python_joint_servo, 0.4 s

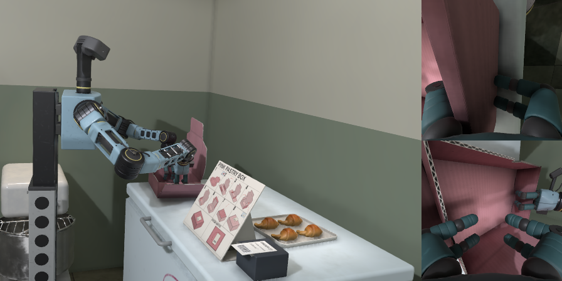R joints 39 48 -47 101 93 -69 -55, 468 -101 79, 2 69 -73, -1 73 69, 37, tips 19 -27 111, 19 27 111, -19 27 111, -19 -27 112. L joints 51 37 -66 97 70 -78 -38, 463 84 6, 0 -30 -95, 0 95 -30, 4, tips 19 10 106, 19 -11 108, -19 -11 107, -19 10 105. Torso joints 738. Base. Camera 27 -2091 612, 28 95 -17, 96 -27 6
right.servo_j([0.687, 0.837, -0.819, 1.771, 1.630, -1.201, -0.967])
right.gripper.move(0.037)
right.move_thumb(0.019, -0.027, 0.111)
right.move_index(0.019, 0.027, 0.111)
right.move_middle(-0.019, 0.027, 0.111)
right.move_ring(-0.019, -0.027, 0.112)
left.servo_j([0.886, 0.644, -1.151, 1.700, 1.222, -1.360, -0.657])
left.gripper.move(0.004)
left.move_thumb(0.019, 0.010, 0.106)
left.move_index(0.019, -0.011, 0.108)
left.move_middle(-0.019, -0.011, 0.107)
left.move_ring(-0.019, 0.010, 0.105)
torso.move(0.738)
base.move(0.000, 0.000, 0.000)

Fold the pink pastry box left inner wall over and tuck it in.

right.servo_j([0.684, 0.835, -0.818, 1.765, 1.634, -1.198, -0.977])
right.move_thumb(0.018, -0.027, 0.111)
right.move_middle(-0.019, 0.026, 0.110)
right.move_ring(-0.019, -0.031, 0.111)
left.servo_j([0.745, 0.740, -1.018, 1.690, 1.451, -1.159, -0.893])
left.gripper.move(0.000)
left.move_thumb(0.019, 0.003, 0.100)
left.move_index(0.019, 0.004, 0.092)
left.move_middle(-0.019, 0.004, 0.093)
left.move_ring(-0.019, -0.004, 0.094)
